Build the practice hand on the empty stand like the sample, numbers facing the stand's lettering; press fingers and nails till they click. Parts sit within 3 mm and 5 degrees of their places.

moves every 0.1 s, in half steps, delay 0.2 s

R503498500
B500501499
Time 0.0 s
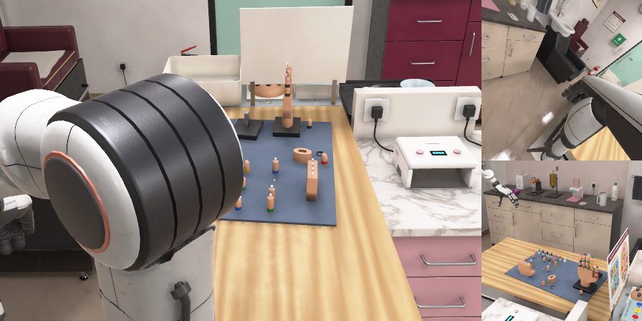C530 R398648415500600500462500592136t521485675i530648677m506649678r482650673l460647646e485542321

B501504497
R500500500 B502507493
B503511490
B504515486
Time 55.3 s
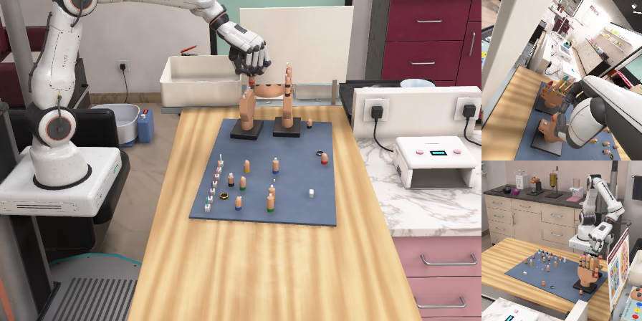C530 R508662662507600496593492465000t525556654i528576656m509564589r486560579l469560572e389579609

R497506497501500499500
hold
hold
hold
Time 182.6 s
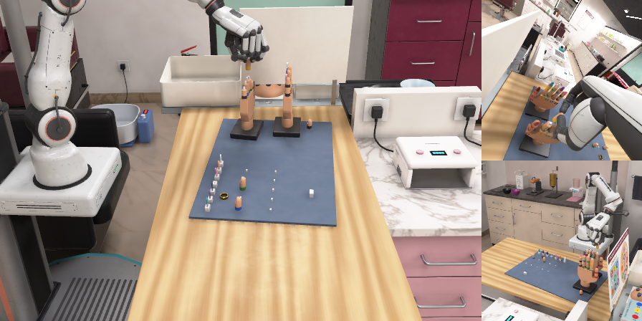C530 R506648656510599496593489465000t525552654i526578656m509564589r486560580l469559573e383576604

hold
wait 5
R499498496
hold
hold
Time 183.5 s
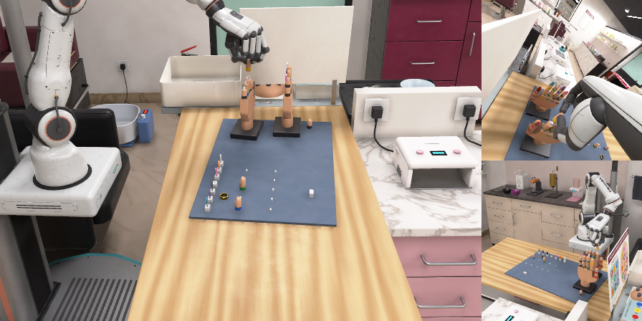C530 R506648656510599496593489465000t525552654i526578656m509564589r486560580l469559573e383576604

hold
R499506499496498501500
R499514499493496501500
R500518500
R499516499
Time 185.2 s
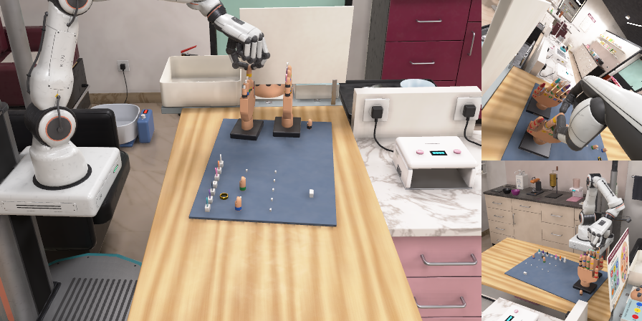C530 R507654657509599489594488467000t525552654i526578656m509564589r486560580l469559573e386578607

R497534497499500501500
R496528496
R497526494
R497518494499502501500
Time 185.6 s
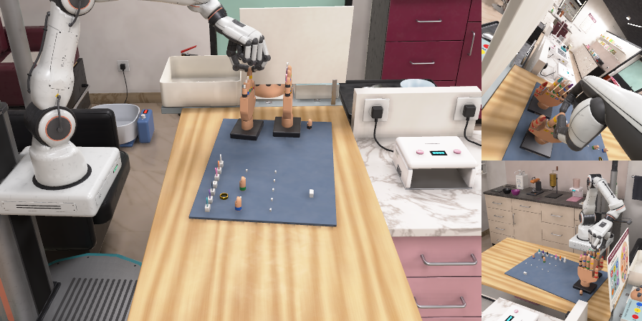C530 R507656658509599488594488468000t524552652i526579656m509564589r486560580l469559573e388578609

R497508494
R498502491500500500500
R498496489504500499500
R497494484507504499500
R497494484509506498500
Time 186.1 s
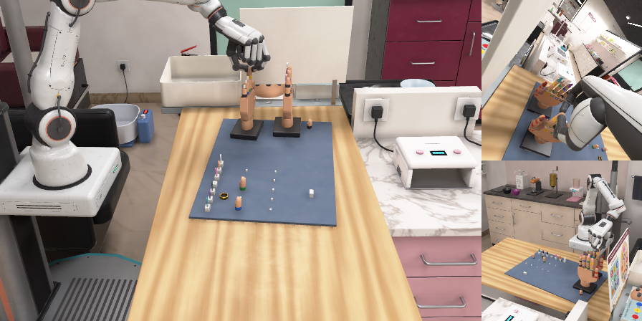C530 R507656658508599488594488467000t524552653i526579656m509564589r486560580l469559573e387578608

hold
hold
R499498499500500500500
hold
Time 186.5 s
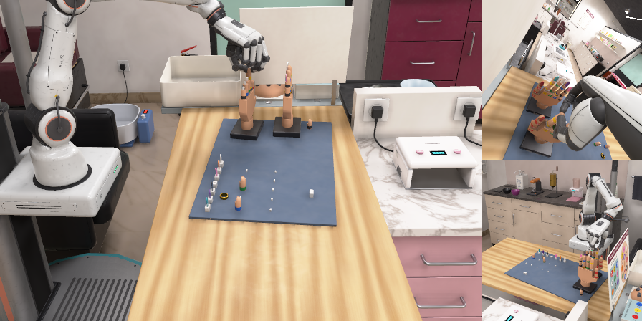C530 R506656656509599493593489464000t525552654i526578656m509564589r486560580l469559573e385577606

hold
Rt501508497i501492496r500501499
Rt500503499i500497499
Rt500499500i500501500r500499500
Rt500499500r500499500
Rt500498500i500502500
Rt500498500i500502500
Rt500494500i499507500m500499502r500500502l500499502
Rt500490500i498512499m500499508r500499502l500500504
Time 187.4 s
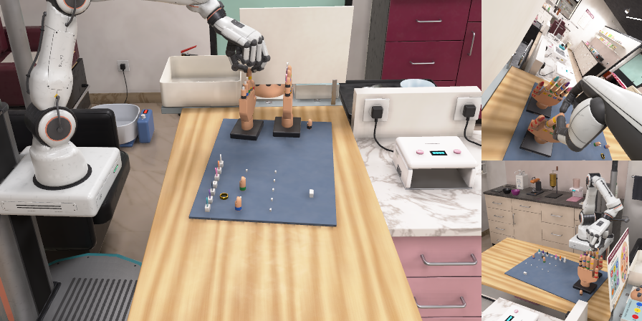C530 R506655656509599493593489464001t524550654i526581657m509564589r486560580l469559573e385577606

Rt500493501i499510500m500497510r500498508l500498504
Rm500499510r500498506l502496505
Rm500500507l502497505
Rm500501505r500500503l501499504
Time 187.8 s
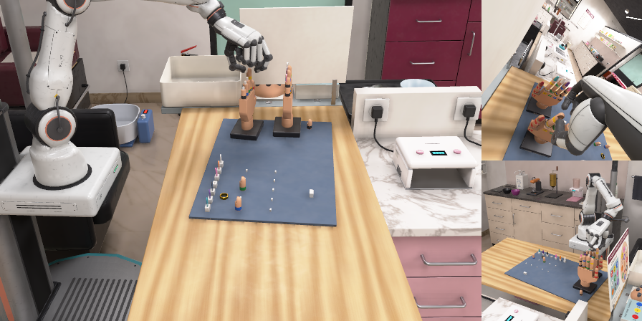C530 R506656656509599493593489464014t524541654i525592656m509561599r486558586l469557577e385577606

hold
R499496499r499500503l500500503
R497494497r499500503
R497490497r500500503l500500502
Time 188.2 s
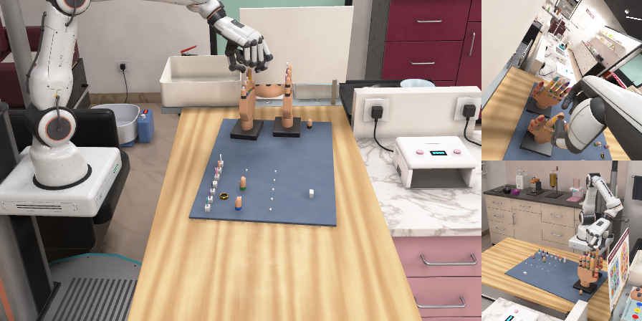C530 R506656656509599493593489464015t524541655i525593657m509562605r486558590l470555582e385577606

R499484496r500500502
R496480487
R491482475501498501500
R485492457503496503500
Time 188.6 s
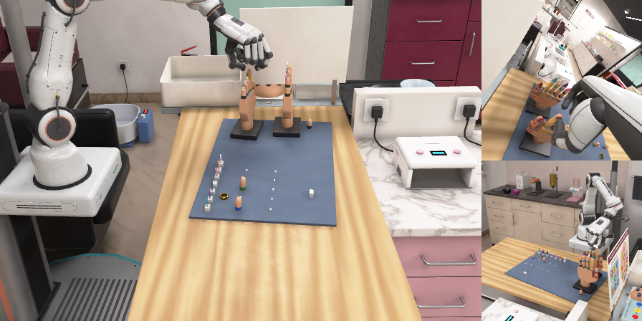C530 R506653655509599493593489464015t524541655i525593657m509562605r486557593l469555584e385577606

R482502438503496503500
R477512418504494504500
R475516407504492504500
R471520399504492504500
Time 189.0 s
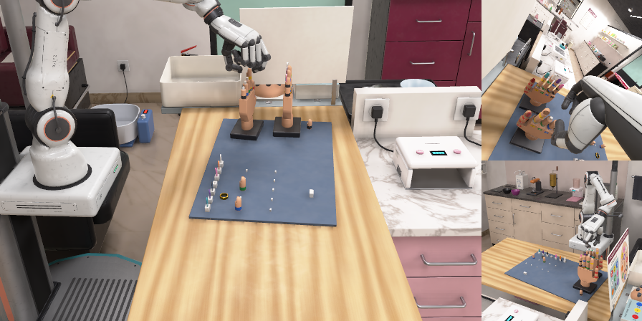C530 R503653645507600494594491467015t524541655i525593657m509562605r486557593l469555584e380575600

R471524399503494506500
R474528408503494506500
R476530414503494506500
R480530430501496504500
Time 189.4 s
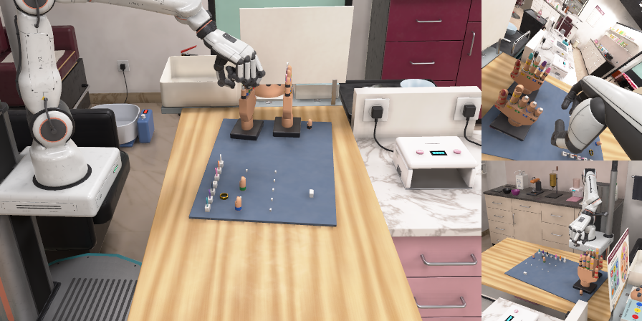C530 R497658624504600498596496472015t524541655i525593657m509562605r486557593l469555584e369573591

R486528448500496503500
R492522470500498503500
R495516486
R497508494500500500500
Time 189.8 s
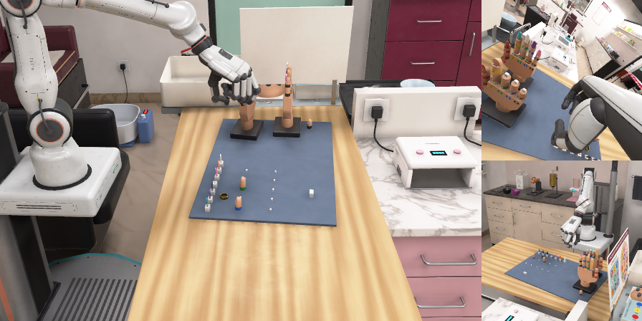C530 R494664611501600500597499476015t524541655i525593657m509562605r486557593l469555584e362572589

R499502496
hold
hold
hold
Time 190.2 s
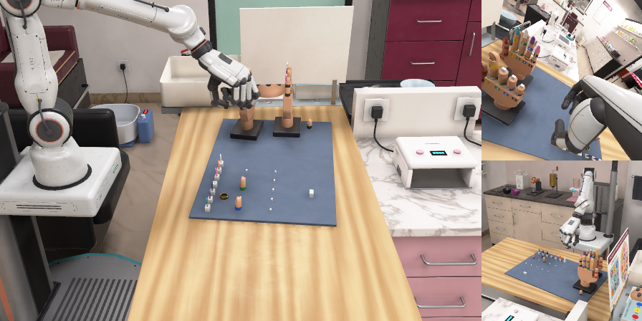C530 R493666609501600500597499476015t524541655i525593657m509562605r486557593l469555584e362572589

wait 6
Re497514500
R499498499e493526498
Re492532497
Re493534498
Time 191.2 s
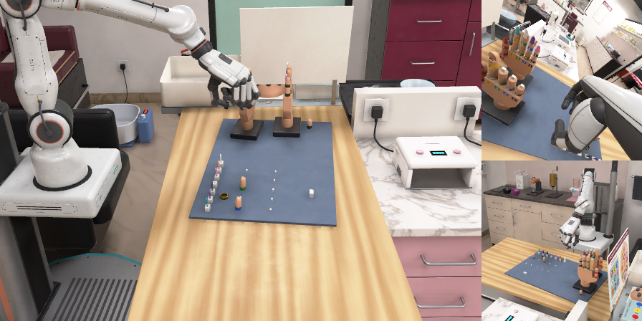C530 R493666609501600500597499476015t524541655i525593657m509562605r486557593l469555584e362573589

Re493536498
Re493538498
R497498500e493540498
Re496542498
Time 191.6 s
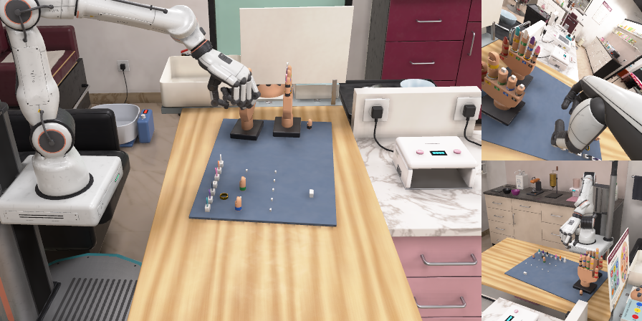C530 R493666609501600500597499476015t524541655i525593657m509562605r486557593l469555584e360581588

Re496542498
Re497542500
Re499538499
R499500499e500534500
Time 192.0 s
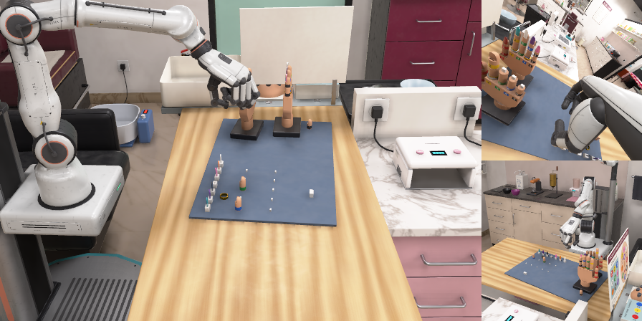C530 R493666610501600500597499476015t524541655i525593657m509562605r486557593l469555584e359590588

Re500528500
Re500522500
hold
Re501510501
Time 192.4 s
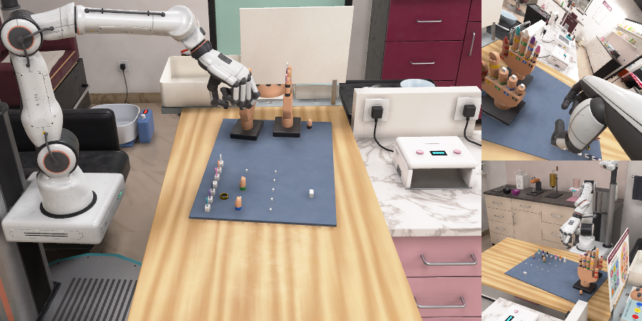C530 R493666610501600500597499476015t524541655i525593657m509562605r486557593l469555584e358597588

hold
hold
hold
hold
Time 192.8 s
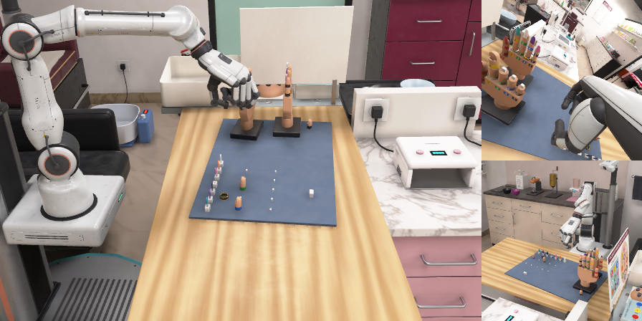C530 R493666609501600500597499476015t524541655i525593657m509562605r486557593l469555584e358600588

R500500492
R500500482
R502504466500500497500
R504508451
R506516432500500497500
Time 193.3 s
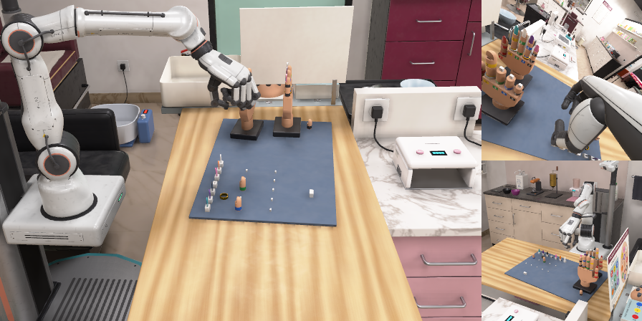C530 R493666608501600500597499476015t524541655i525593657m509562605r486557593l469555584e358600588

R509522420499500496500
R509528411497502494500
R509532406496502493500
R509538403496502493500
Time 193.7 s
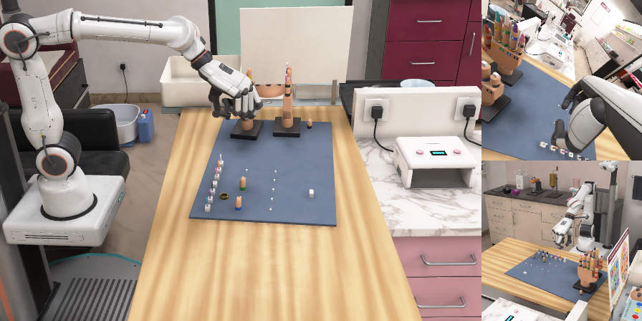C530 R495669594503600500597497476015t524541655i525593657m509562605r486557593l469555584e356600588

R509540406498502491500
R509542414
R507544424497500494500
R506542441
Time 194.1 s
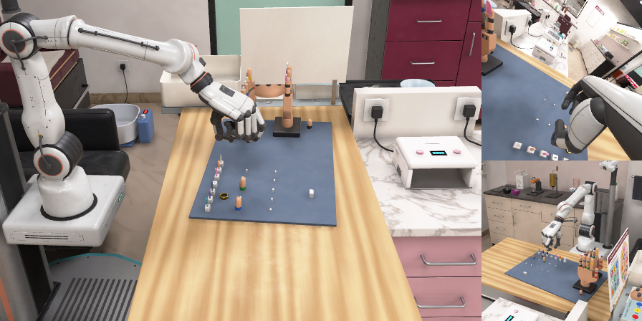C530 R498677573508600499597492475015t524541655i525593657m509562605r486557593l469555584e357600589

R504538456497502497500
R503530476497502497500
R499520490
R497510497
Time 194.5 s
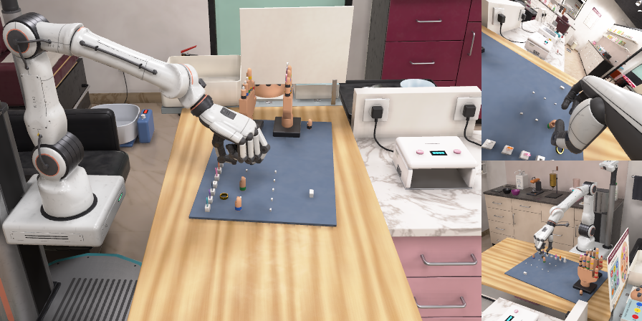C530 R499686560510599498596490475015t524541655i525593657m509562605r486557593l469555584e362599589

R499502499499500499500
hold
hold
hold
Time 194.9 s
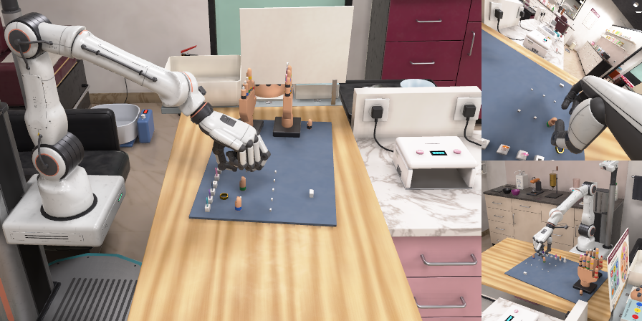C530 R499689558511599497596488475015t524541655i525593657m509562605r486557593l469555584e362599589

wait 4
R500500503
hold
hold
hold
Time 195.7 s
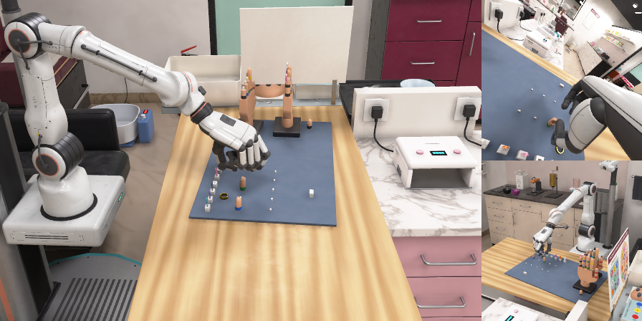C530 R499689558511599497596488475015t524541655i525593657m509562605r486557593l469555584e362599589

R500510500
R500520500
R500522500
R500518500
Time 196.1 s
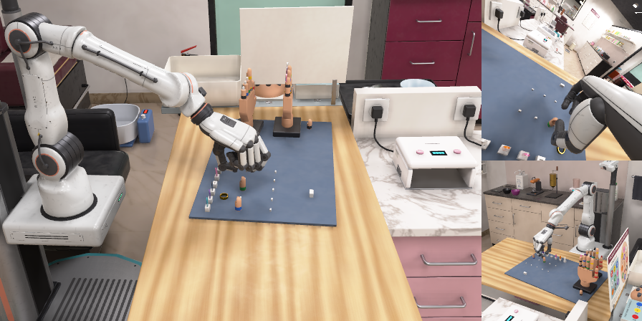C530 R499691559511599497596488475015t524541655i525593657m509562605r486557593l469555584e363599589

R500520500
R499520499
R497518500
R499514499
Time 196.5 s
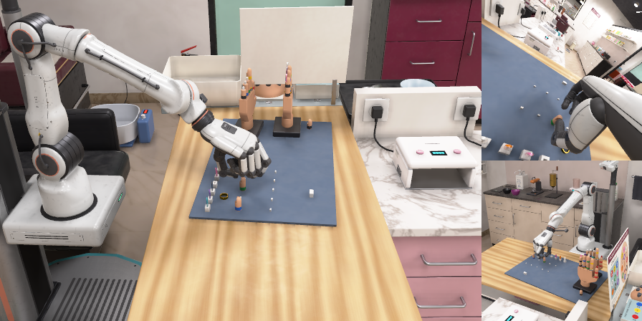C530 R500696559511599497596488475015t524541655i525593657m509562605r486557593l469555584e364599588

R500508500
hold
hold
hold
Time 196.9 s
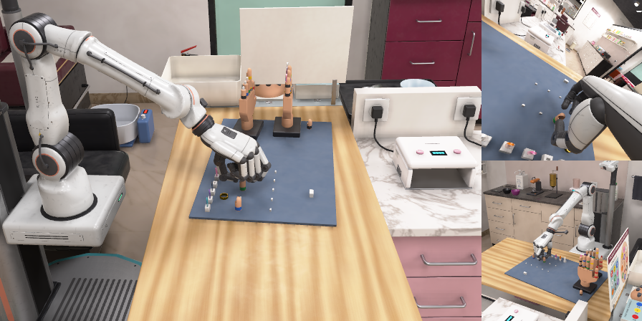C530 R500698559511599497596488475015t524541655i525593657m509562605r486557593l469555584e366599588

Rt500505500i500495500
hold
Ri500495500
Rt500502500i500495500
Rt500502500i500495500
Rt500502500i501495500
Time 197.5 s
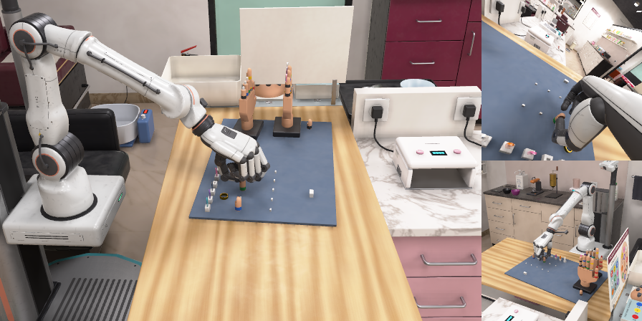C530 R500698559511599497596488475008t524545655i525588657m509562605r486557593l469555584e366599588

Rt500503500i501495500
Rt500504500i501495500
Rt500500499i500499499
Rt501504497i501496497m500500499r500500499l501501499
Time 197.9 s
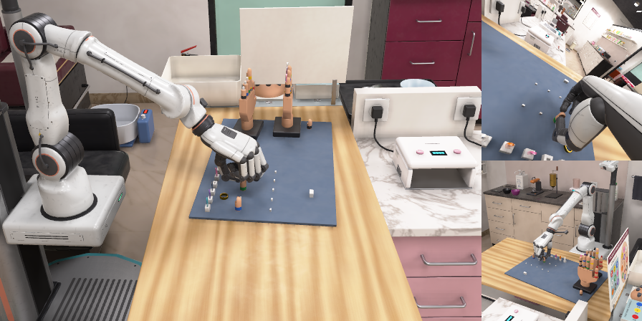C530 R500698559511599497596488475003t524547655i526582657m509562605r486557593l469555584e366599588

Rt501508495i501493495m500499495r500500496l501501496
Rt502512495i502490495r500500496
R499492499i501491496m500500495r500500496l501501496
R500484500t501513495m500500495r500500496l501501497
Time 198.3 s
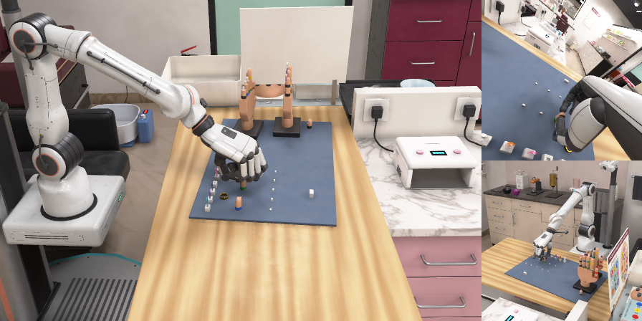C530 R499698559511599497596488475002t524547655i526580656m509562603r486557592l470556583e366599588

R500470503m500500496r500501496l501501497
R500454508m500500496r500501496l500501497
R500442524500502500500m500500496r500501496l500501497
R502434547m500500496r500501496l500501497
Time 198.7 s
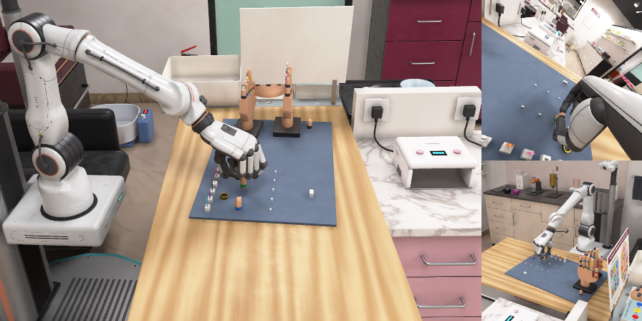C530 R500695559512599497596488475001t524548655i526580656m509562596r486558586l470557578e364599588

R502432568500502500500m500501496r500501496l500501497
R503434581500504500500
R504440588m500502498r499502498
R504446591501502501500
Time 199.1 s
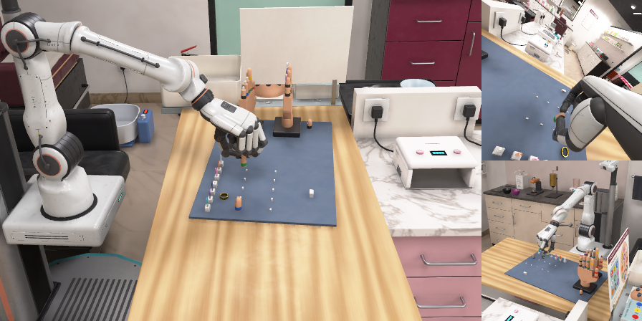C530 R500682569512599497596488473002t524548656i526580656m509562591r486559581l469559574e359599589

R505448595501502501500
R505450598501504501500
R505454598
R505456598503502500500
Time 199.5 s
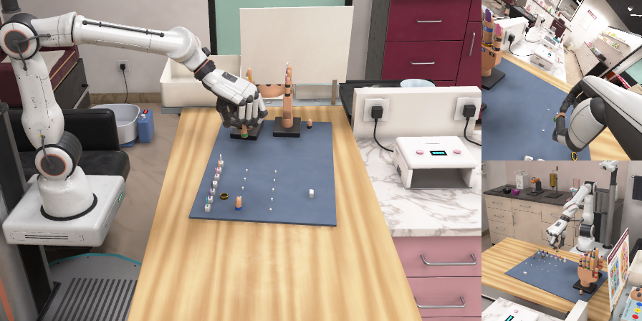C530 R501669589512599496595488471002t524548656i526580656m509564589r486560580l469559573e357600588

R505458598503502500500
R506458599501502501500
R505460598501502501500
R503462599501502501500
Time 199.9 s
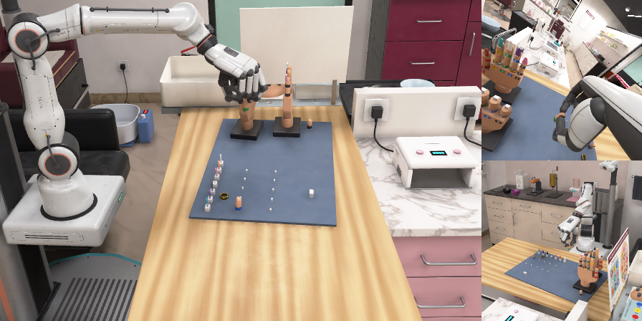C530 R503659611512599496594488468002t524548656i526580656m509564589r486560580l469559573e363599589

R503464596501502501500
R505466595503502500500
R504472582503502500500t502513493i502492497
R503478567
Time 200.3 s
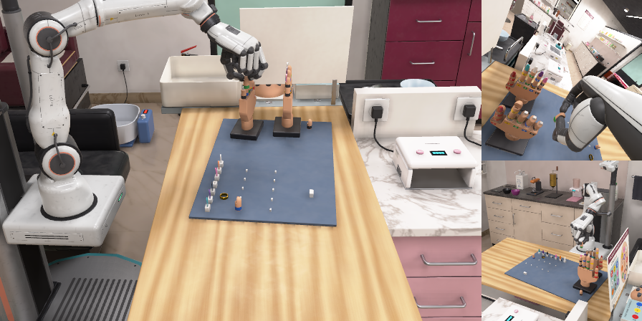C530 R504651633511599495593488466002t524548656i526580656m509564589r486560580l469559573e372600594

R502486547
R500494530500500500500
R499498514
R500498506
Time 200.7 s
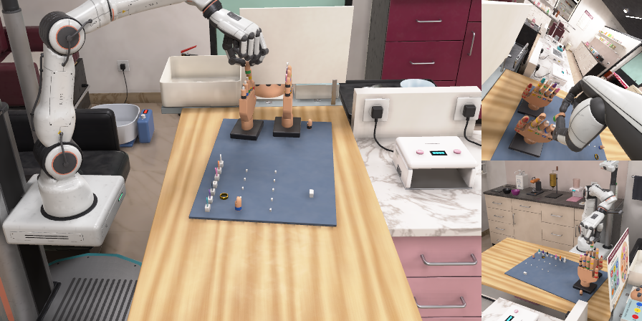C530 R505646648511599496593488465002t524548655i527580657m509564589r486560580l469559573e380602600

R499498499503500500500
hold
hold
hold
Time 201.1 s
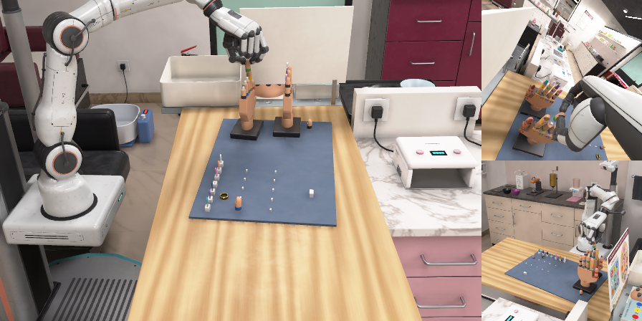C530 R505646650511599496593489464002t524549655i527580657m509564589r486560580l469559573e381602601

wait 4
R499496496
hold
hold
hold
